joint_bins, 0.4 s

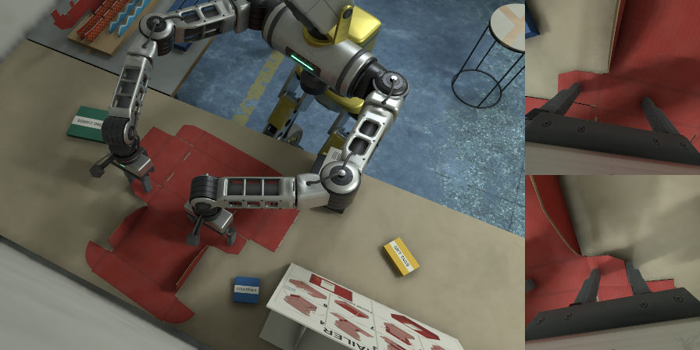R joints 101 22 -106 58 -75 74 -156, 609 -144 23, 15 11 -98, 19 -98 -8, 46. L joints 95 17 -94 65 -89 87 -121, 564 95 16, 9 2 -100, 19 -98 0, 109. Torso joints 226. Base. Camera 696 412 990, -31 -30 -90, -68 73 -1

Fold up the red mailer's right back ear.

138 117 133 125 131 139 137 107 128 128 128 128 128 128 128 255 128 128 128 128
